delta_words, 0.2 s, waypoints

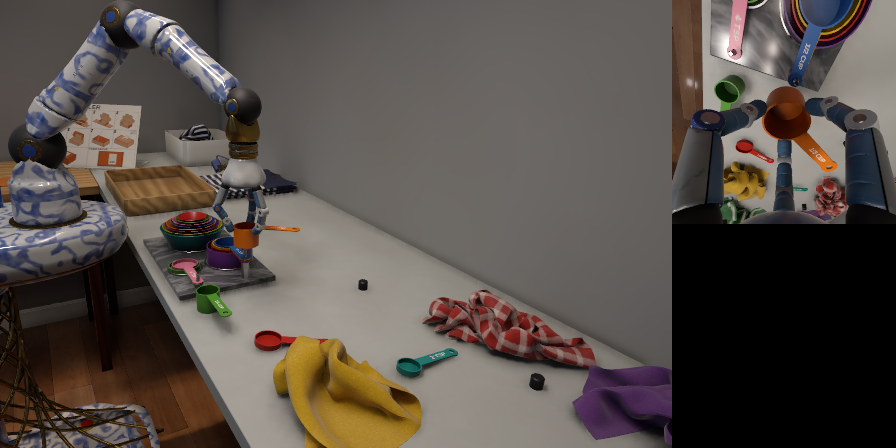R -183 347 979, 0 100 0, 93 0 36, 49, tips 0 -29 147, 29 17 147, -29 18 147. Base. Camera 503, 1 33 95, 100 -4 0

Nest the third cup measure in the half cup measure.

R left 18 up 1 away 37 cw 18 close 15t500510497i489493497m512492496 B500500500
